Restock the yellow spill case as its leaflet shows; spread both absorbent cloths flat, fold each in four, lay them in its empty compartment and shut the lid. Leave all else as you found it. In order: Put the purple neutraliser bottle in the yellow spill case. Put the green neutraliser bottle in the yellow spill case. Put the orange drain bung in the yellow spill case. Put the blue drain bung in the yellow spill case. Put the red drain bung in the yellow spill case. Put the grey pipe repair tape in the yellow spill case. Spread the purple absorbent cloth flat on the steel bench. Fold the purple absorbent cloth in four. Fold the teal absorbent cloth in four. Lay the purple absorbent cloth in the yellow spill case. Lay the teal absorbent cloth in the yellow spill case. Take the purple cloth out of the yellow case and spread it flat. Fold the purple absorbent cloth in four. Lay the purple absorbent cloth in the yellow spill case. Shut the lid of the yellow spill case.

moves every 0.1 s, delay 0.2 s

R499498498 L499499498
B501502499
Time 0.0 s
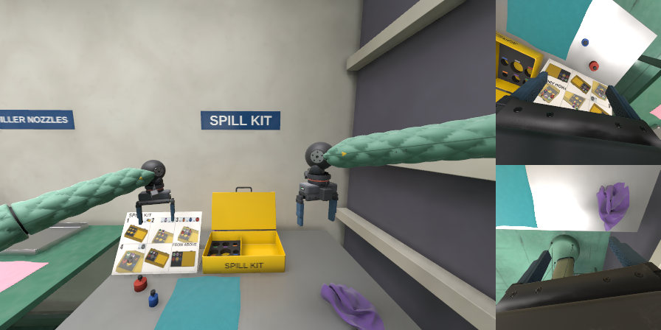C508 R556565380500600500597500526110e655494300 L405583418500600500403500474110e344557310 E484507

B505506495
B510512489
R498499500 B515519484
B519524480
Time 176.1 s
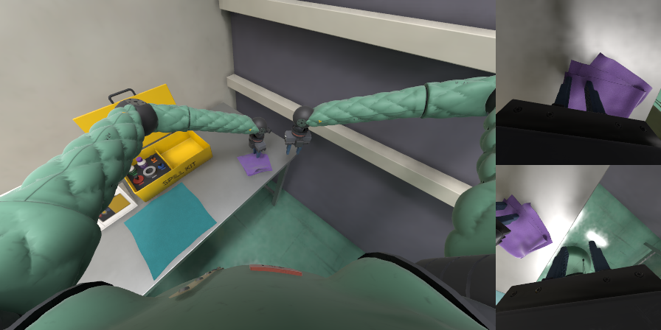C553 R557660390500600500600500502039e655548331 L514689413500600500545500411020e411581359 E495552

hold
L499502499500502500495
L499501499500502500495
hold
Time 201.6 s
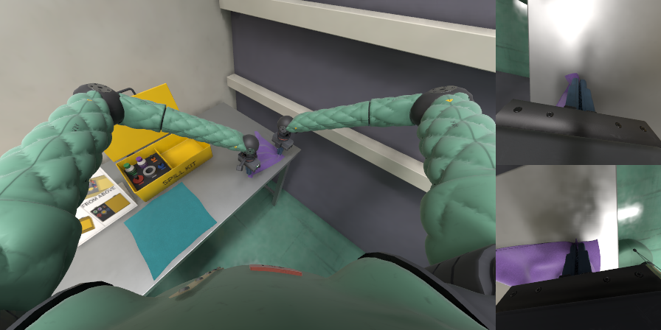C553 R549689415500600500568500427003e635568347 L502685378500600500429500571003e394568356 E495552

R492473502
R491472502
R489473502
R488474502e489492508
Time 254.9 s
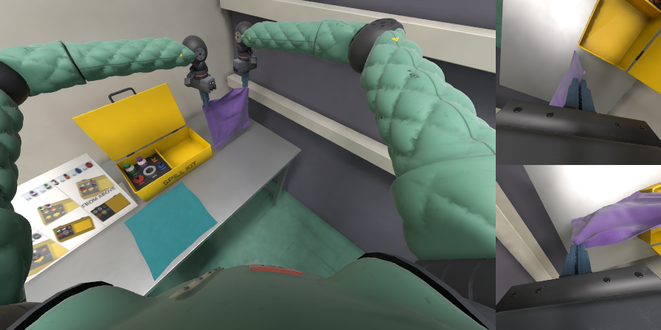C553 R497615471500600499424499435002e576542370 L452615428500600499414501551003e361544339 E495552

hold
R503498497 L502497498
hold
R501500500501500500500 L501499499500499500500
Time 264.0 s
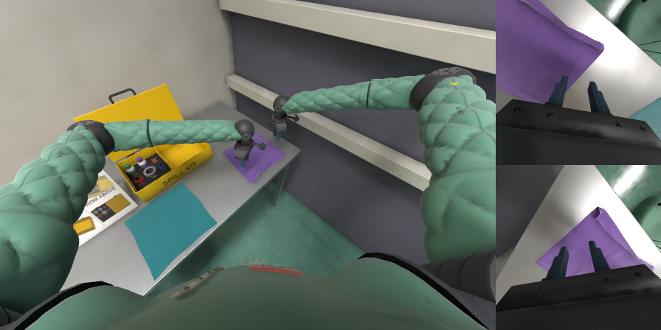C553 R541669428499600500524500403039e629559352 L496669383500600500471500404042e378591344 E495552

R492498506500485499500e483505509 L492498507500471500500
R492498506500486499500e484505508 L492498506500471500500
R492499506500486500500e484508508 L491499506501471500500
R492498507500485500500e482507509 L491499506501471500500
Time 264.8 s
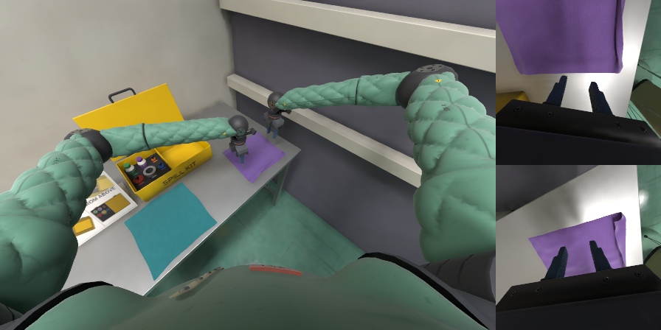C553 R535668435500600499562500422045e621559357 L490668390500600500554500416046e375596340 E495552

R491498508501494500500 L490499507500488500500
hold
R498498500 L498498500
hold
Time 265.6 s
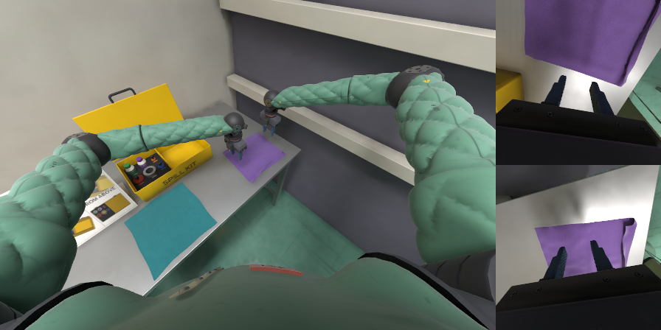C553 R533670438500600500569500427045e617561359 L486670394500600500569500427046e374598339 E495552

R508533494500504500500 L503533505501504499500
R505526495500503500500 L502526502
R502518496 L500518500501502500500
R500512498e487512504 L499513499
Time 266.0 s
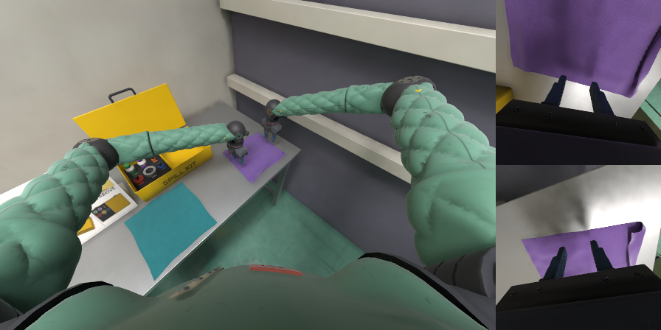C553 R536685435499600499564500423045e617569357 L488685395500600500565500424046e377604338 E495552

R499511498501500499496 L499511499500500500495
R499506499501501499500 L500506500500500500500
R499501499500501500488 L500501500500501500490
R500500499500501500500 L500501499500502500490
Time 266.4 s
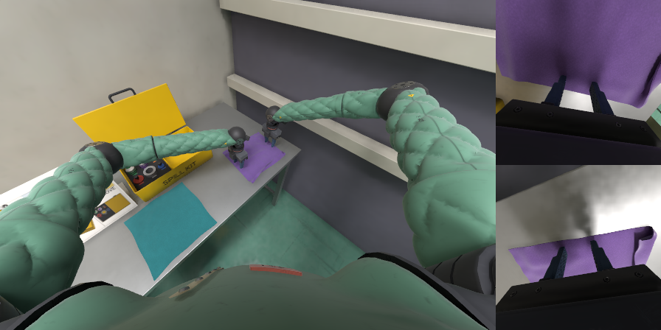C553 R536689436500600500564500423042e616570358 L488689396500600500564500423046e379606338 E495552

R500500499500502500490 L499501499500502500490
hold
R499500499500502500490 L499501499500501500490
L499501499500502500490
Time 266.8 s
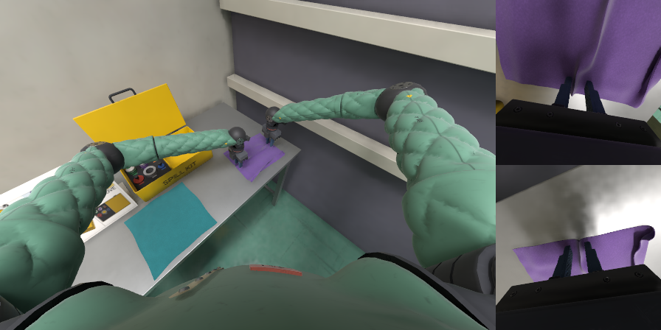C553 R536689436500600500562500422023e616571359 L488689396500600500562500422026e379606338 E495552

R499500499500502500493 L499501499501502500492
R499500499500501500493 L499501499501502500492
R499500499500501500495
hold
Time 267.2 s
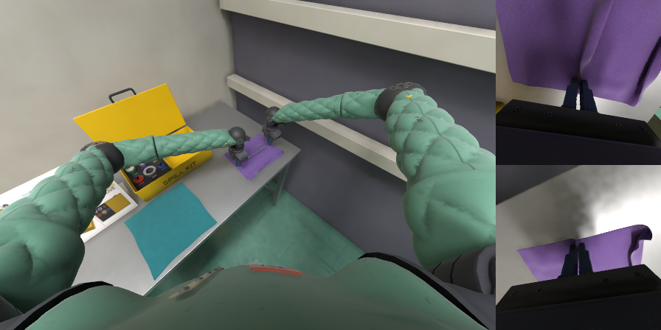C553 R536689436500600500560500420004e615571359 L488689396500600500560501420007e379606338 E495552

R499499499 L499500498
hold
L500500498500500500495
hold
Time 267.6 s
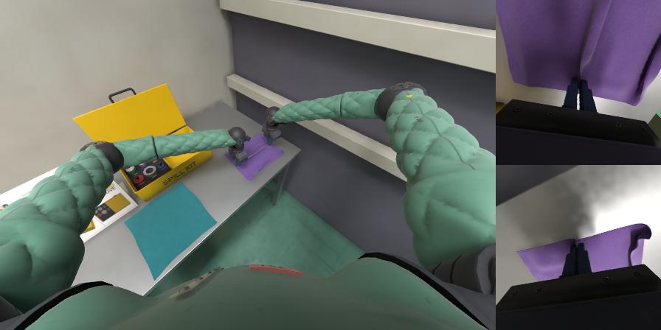C553 R536689436500600500560500420002e615571358 L488689396500600500560501420003e379606338 E495552

hold
L499500499
hold
R499496499 L499497499
R499484499 L499485499
R499468500 L498469500
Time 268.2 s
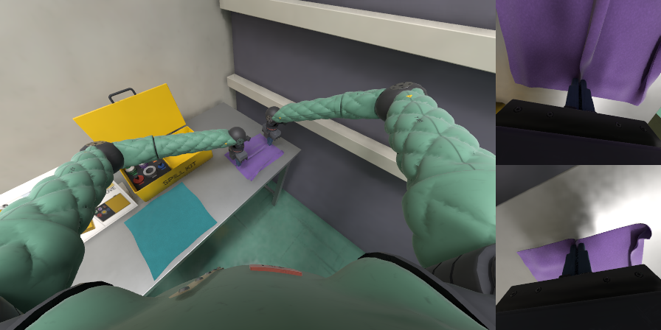C553 R536688436500600500560500420002e616570358 L488688396499600500560500420002e379606338 E495552

R498453501500499500500 L497454501
R498445502 L496446503
R497446504500501500500e496479504 L494445509
R496448508499503500500e492480505 L492448516499502500500
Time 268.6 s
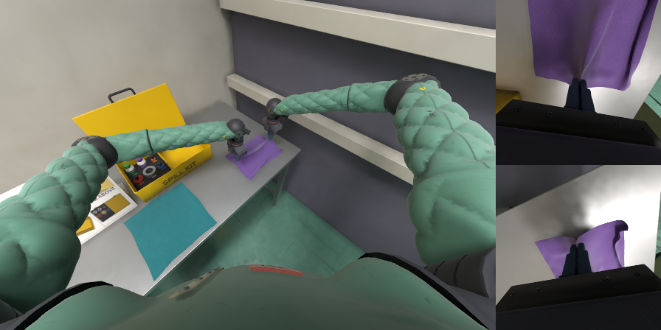C553 R535669437500600501560501420002e620562357 L487669397500600501560501420002e375598339 E495552

R496451512499504500500e490483506 L489452522499504500500e504486507
R496454514500505500500 L487454527500506500500e501475510
R495459516500506499500 L484459530500507500500
R493465518500507500500 L484463533501506500500
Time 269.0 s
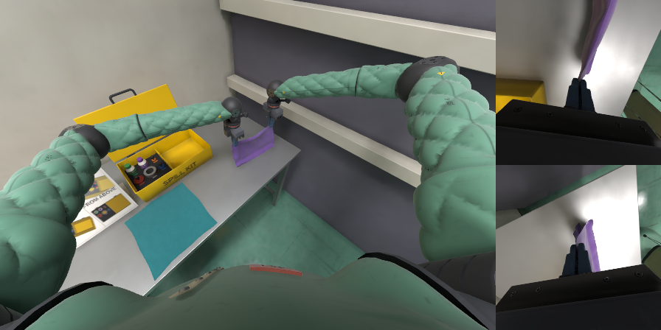C553 R534652442499600500556500417002e620552357 L483652406500600500555500417002e374588343 E495552

R495494513501505501500 L488496521502504501500
R498523504503502501500 L494524509503502502500
R506538488505501502500 L505539490505501503500
R514539474507501504500e520519490 L514539476507501504500
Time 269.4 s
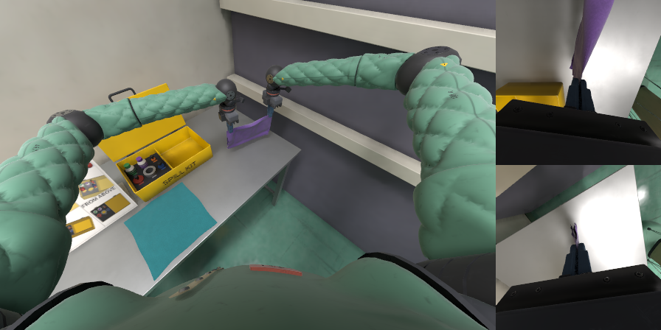C553 R533650447499600502550503413002e617551359 L479650416498600502550503413002e375583344 E495552

R520536466508500505500 L520536465508501504500
R522533463508500505500 L521533463508500504500
R521533462508500505500 L521533463508500505500
R520532465508500505500 L520532465508500505500
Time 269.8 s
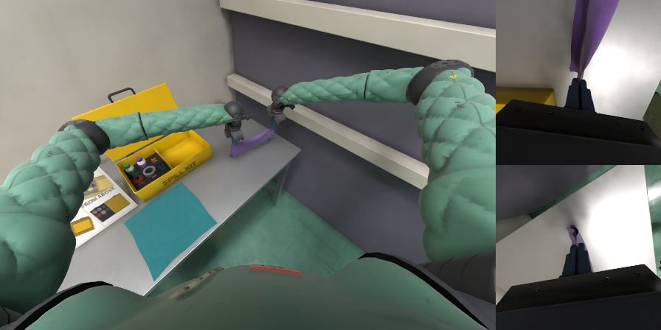C553 R540664434493599512549514414002e631556351 L485664403493599512549514414002e376590343 E495552

R519531466509500505500 L519531466509500505500
R517527468509500505500 L517529468509500505500
R514522472508500505500 L515523472508500505500
R511517478506500504500e515512486 L511517478507500504500
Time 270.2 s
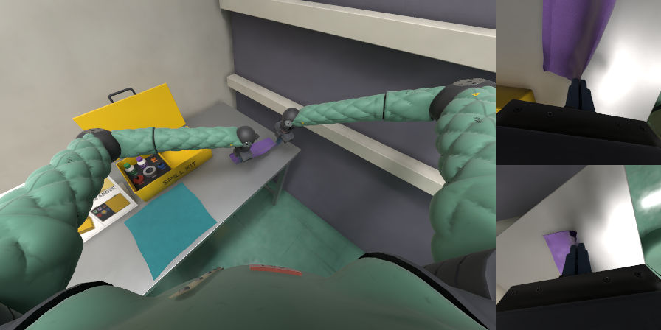C553 R548679419485595526547530417002e645563340 L494679388485595526547530417002e382599343 E495552

R509514480505500503500 L510513481506500503500
R509512483505500503500 L508513483505500503500
R505507489 L505507489
L502502495
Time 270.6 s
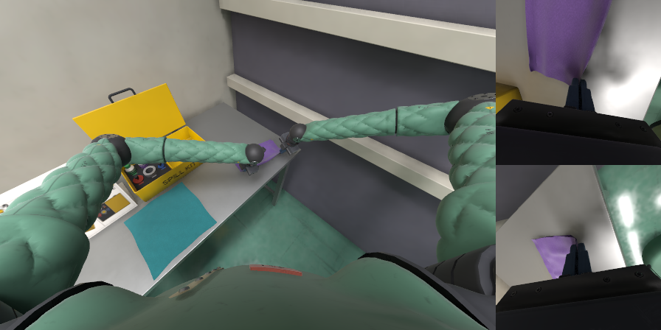C553 R553685412481592533545538420002e652568333 L498685381481592534545539420002e387604344 E495552

R498498499
hold
R499498499501500500500
R499498499
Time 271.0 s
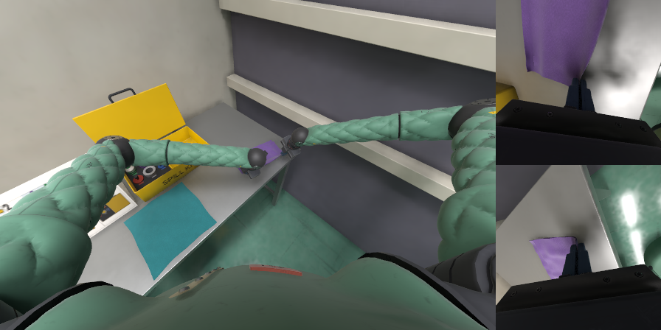C553 R552686412481592533545539420002e652568332 L498686381481592534545539420002e388605344 E495552

R499498498500500500518 L500498499500500500518
hold
hold
hold
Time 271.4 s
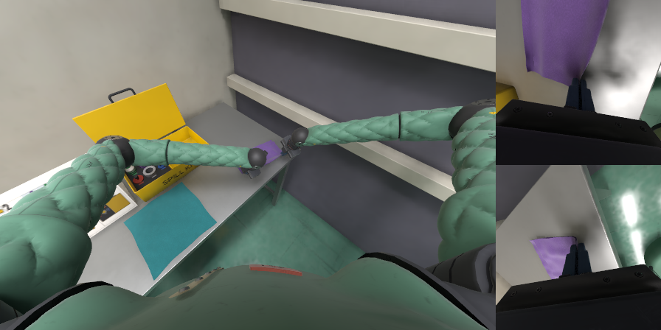C553 R552685412480592533545539420008e653568332 L498685381481592534545539420021e388604344 E495552

hold
hold
R503492494 L502492494
R508482484501499499500 L508481485501499499500
R510471478501493497504 L511471484500493496504
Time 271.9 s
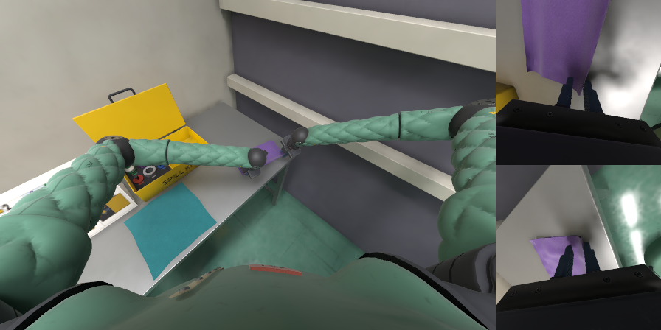C553 R553684410481592534546539420020e654568331 L499684379481592534545539420020e388604343 E495552

R507466477501484493500e509475494 L509467494498483492500
R500469481500476490508 L504469508497476489508
R493476487500472488500 L501476519496472487500
R488484491500472488504 L500485526496472488504
